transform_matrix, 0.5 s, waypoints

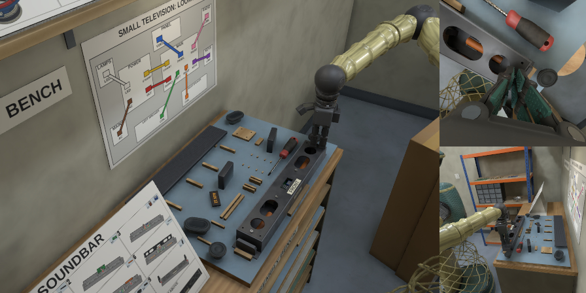R 510 -349 87, 0 0 -100, -11 -99 0, 7. Base. Camera 631 727 897, 15 -77 -62, -98 -18 -1
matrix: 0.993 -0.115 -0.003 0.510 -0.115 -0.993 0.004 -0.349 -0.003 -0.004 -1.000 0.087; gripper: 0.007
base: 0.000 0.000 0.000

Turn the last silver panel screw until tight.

matrix: 0.424 -0.906 -0.001 0.516 -0.906 -0.424 0.002 -0.340 -0.002 0.000 -1.000 0.087; gripper: 0.000
